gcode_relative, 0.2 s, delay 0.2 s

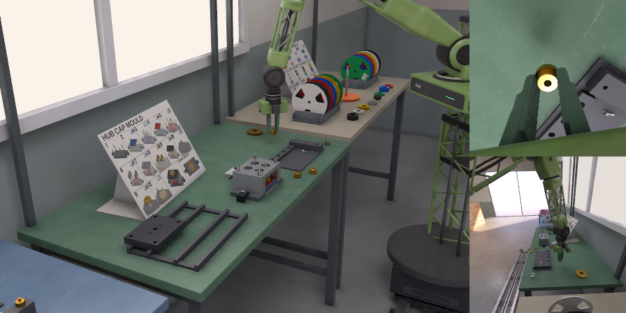R 785 -190 58, 0 0 -100, -100 3 0, 23. Base. Camera 1560 1771 788, -27 -89 -37, -95 30 -2

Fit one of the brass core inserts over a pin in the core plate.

G91 G1 X24.5 Y38.0 Z12.1 A0.0 B0.0 C0.0 S9.9
